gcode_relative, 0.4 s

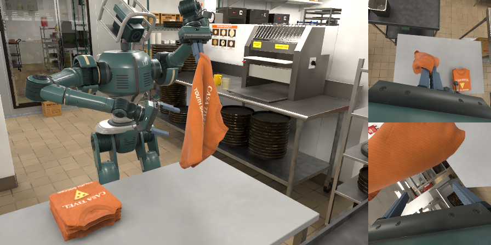R 476 -3 294, 32 89 -33, -38 -20 -90, 110. L 579 54 551, 49 -7 -87, -13 -99 1, 5. Base. Camera 1443 -591 675, -79 53 -32, 55 83 2

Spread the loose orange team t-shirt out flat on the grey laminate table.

T1 G91 G1 X9.8 Y17.9 Z-30.0 A21.2 B22.0 C-13.5 S110.0
T2 G91 G1 X0.0 Y0.0 Z0.0 A0.0 B0.0 C0.0 S0.0
